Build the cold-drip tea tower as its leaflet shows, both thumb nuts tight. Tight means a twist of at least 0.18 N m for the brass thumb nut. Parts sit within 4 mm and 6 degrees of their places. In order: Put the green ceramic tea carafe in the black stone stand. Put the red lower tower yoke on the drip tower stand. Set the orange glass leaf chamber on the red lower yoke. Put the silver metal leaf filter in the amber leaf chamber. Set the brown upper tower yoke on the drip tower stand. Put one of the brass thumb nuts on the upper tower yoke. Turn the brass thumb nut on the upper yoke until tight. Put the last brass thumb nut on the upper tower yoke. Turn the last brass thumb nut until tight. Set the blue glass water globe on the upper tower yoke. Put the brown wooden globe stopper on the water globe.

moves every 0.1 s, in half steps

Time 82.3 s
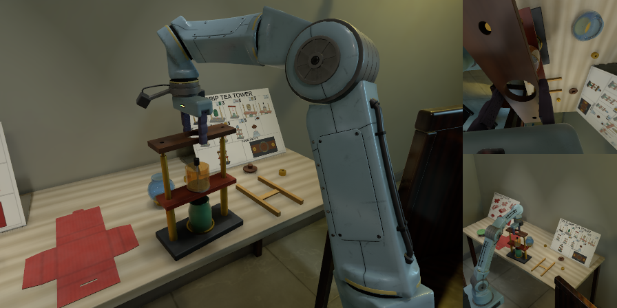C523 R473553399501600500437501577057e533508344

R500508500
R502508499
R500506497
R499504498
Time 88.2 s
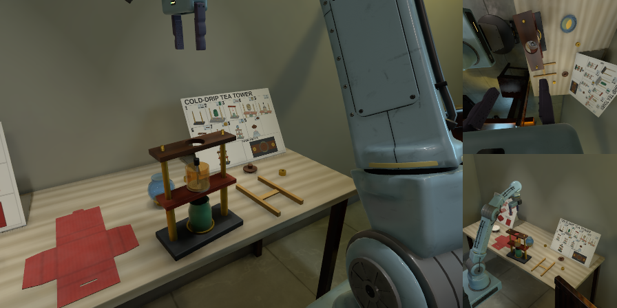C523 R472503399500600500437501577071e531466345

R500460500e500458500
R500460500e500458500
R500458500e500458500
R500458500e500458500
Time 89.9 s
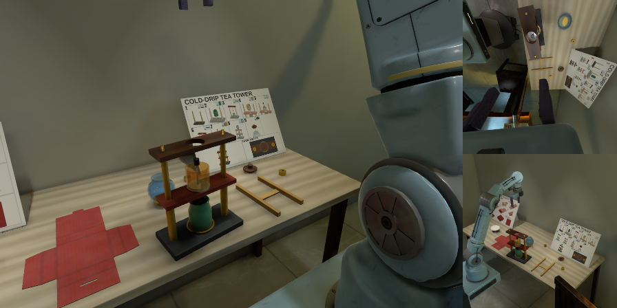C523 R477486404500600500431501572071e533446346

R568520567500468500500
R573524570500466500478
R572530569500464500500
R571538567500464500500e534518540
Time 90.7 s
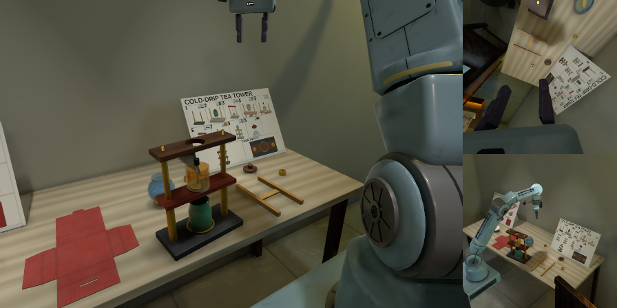C523 R507504433500600500403500525049e546454362

R548580546500462500500
R542586541500464500500
R537590537500464500500
R533594533502466499500e533534538
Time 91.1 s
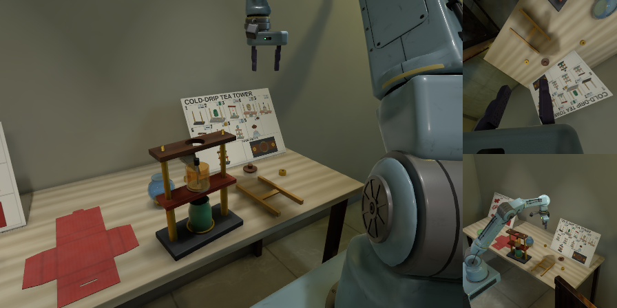C523 R515520441500600499400500500049e552461370

R531594529503466500500
R531596529501466502500
R531594529500466500500
R531596529500466500500
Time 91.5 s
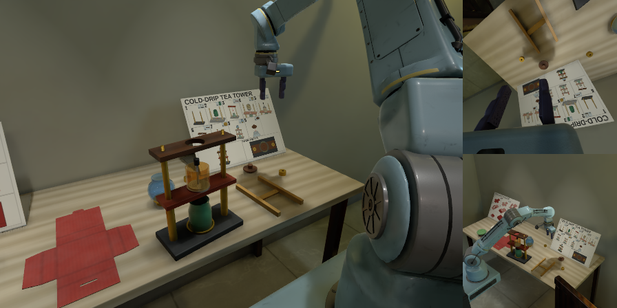C523 R523544449500600499405500470049e559470379

R531594529502468499500
R531596529502466499500
R530596530500466500500e527564540
R532596531500466500500
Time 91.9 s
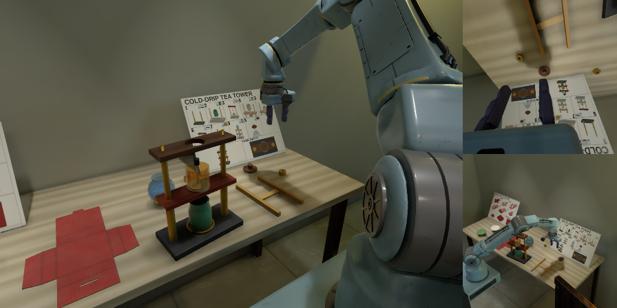C523 R530565455500600499416500446049e564482388

R531596529500466500500
R530594528502466499500
R531596529503466500500
R532596531501466502500
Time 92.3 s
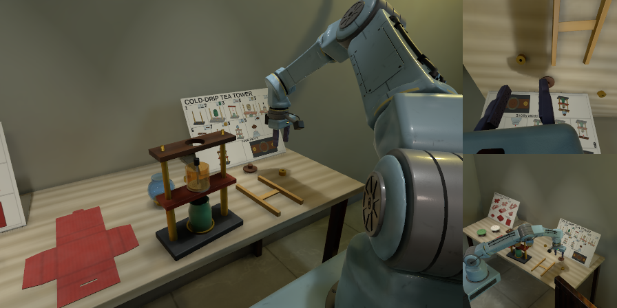C523 R537587462500600500433500426049e567498396

R530588528500470500500e514578527
R525580524502472499500e511572522
R518558519502478499500
R511536512500488500500
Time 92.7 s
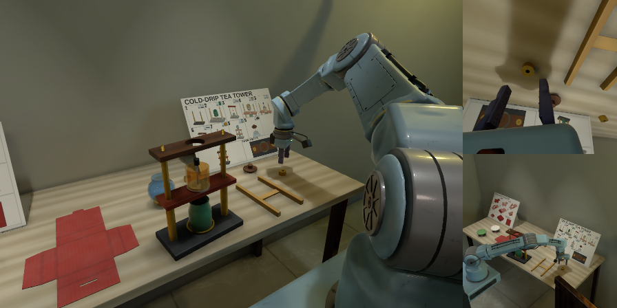C523 R542604467500600500450500413049e569513401

R505516506500494500500
hold
hold
hold
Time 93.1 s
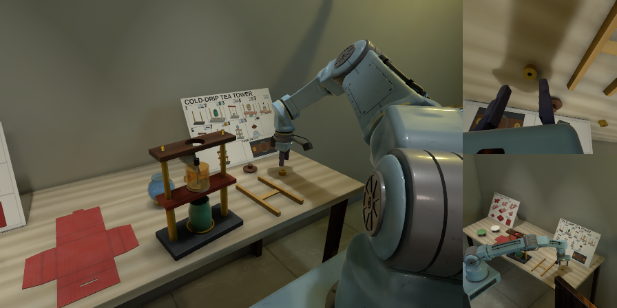C523 R543606468500600500453500412049e569516401

R500510503
R498524504
R498538504500502500500
R501542504
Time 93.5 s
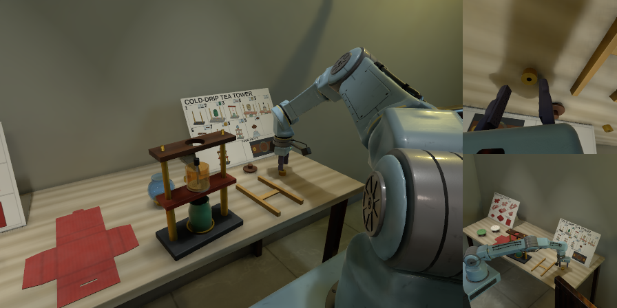C523 R543612469500600499452500412049e568519402

R500540503
R498530501503500500481
R501514504
R505504506500500500500
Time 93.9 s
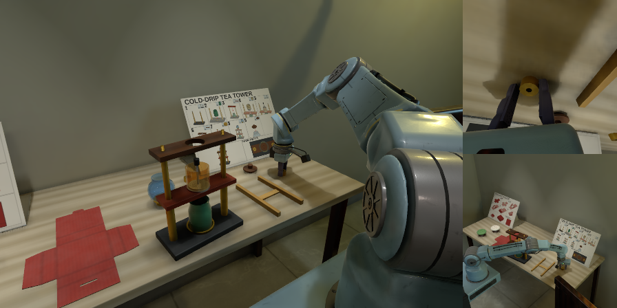C523 R543617470500600501452500412030e568524403

R502500503
hold
R500500500500500500470
R500500500
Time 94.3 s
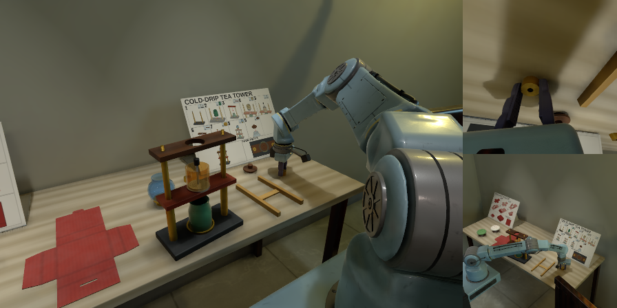C523 R543617470500600500452500412027e567525403

hold
hold
hold
hold
R500488500
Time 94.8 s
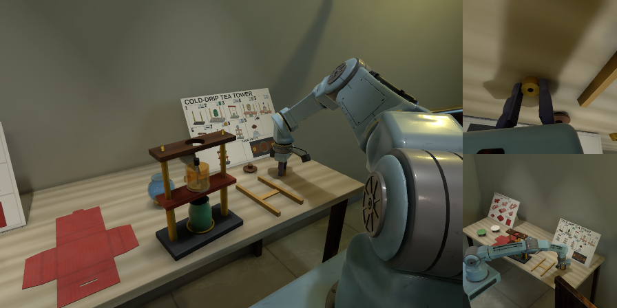C523 R543617470500600500452500412027e567525403

R500470500500496500500
R500442500500484500500
R499420498500470500500
R494406492500454500500e515438484
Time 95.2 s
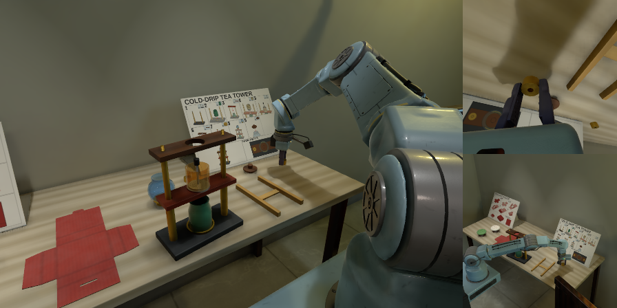C523 R543603469500600500467500405027e568516402

R488400484500442500500e518434480
R481402474500438500500
R475408466499438498500
R472408461499438498500
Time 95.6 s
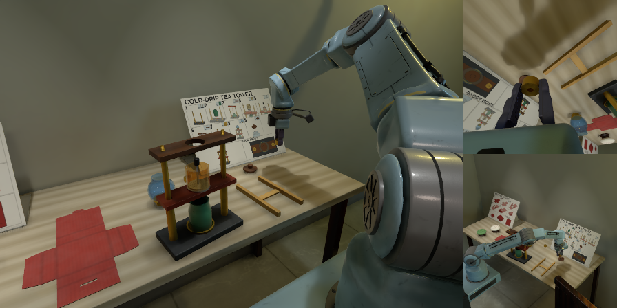C523 R538582463500600500515500401027e571500396

R469410458498440501500
R468412456498440501500
R467412455498440501500e504440465
R464412454499440498500e503446466
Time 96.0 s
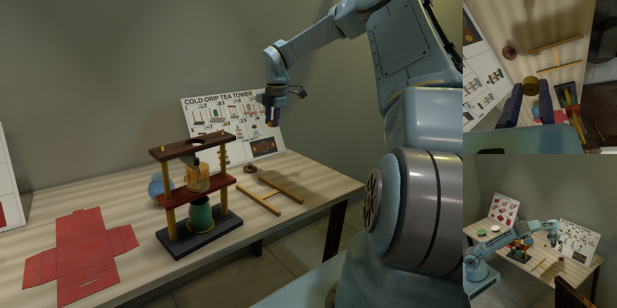C523 R531562453500600500558500418027e572485389

R466416453499438498500
R460420448498434501500
R454428440498432501500
R450440435500428500500
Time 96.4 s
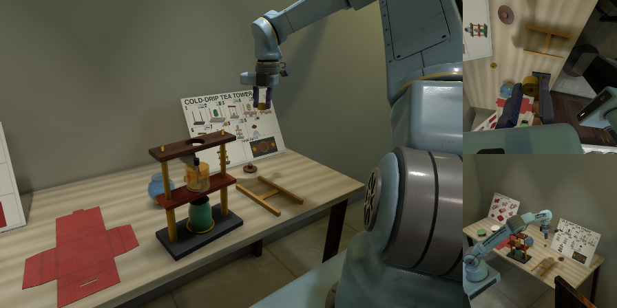C523 R522545441500600500591500458027e571474380

R446454428500424500500
R444472422497426500500e497474475
R440486420497426500500e498482484
R439504419498428501500e493488490
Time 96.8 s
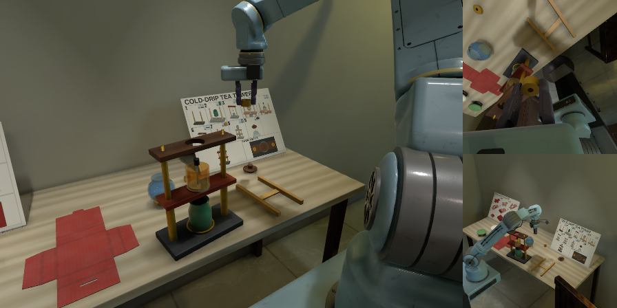C523 R509540424500600500599500514027e570467374

R439516419498432501500e490494497
R443524425498440501500e488502504
R450528435500450500500e484504509
R464522450500462500500
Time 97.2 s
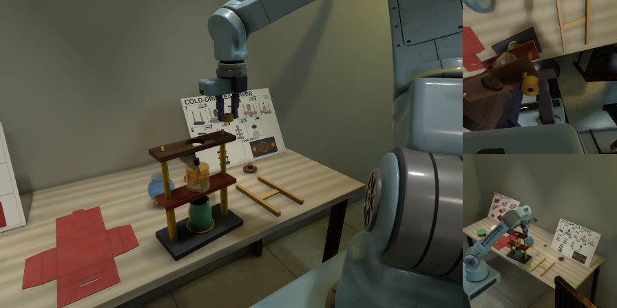C523 R499545409501600500586499551027e567466374

R479514471498478501500
R491506487498490501500
hold
hold
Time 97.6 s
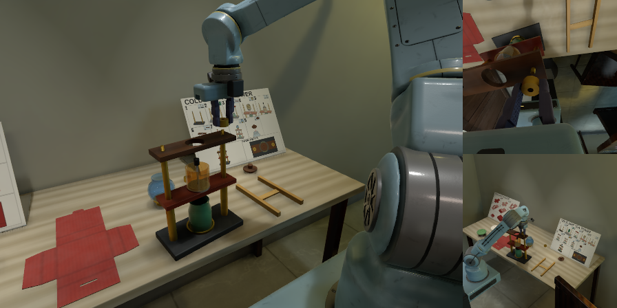C523 R496547405500600500580500560027e566467375

hold
hold
R500504503
R499506506
R497508507
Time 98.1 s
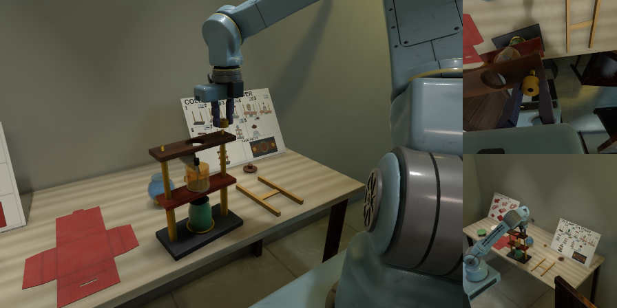C523 R496548406500600499580500560027e566467376

R497508507
R497508507
R499508506
R500508503
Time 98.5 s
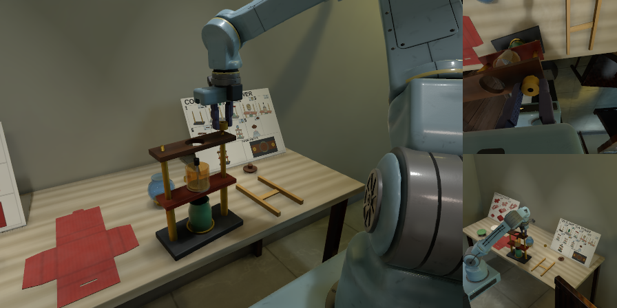C523 R495549407500600500580500560027e565469377

R498510501
R500512500
R500510500
R500510500
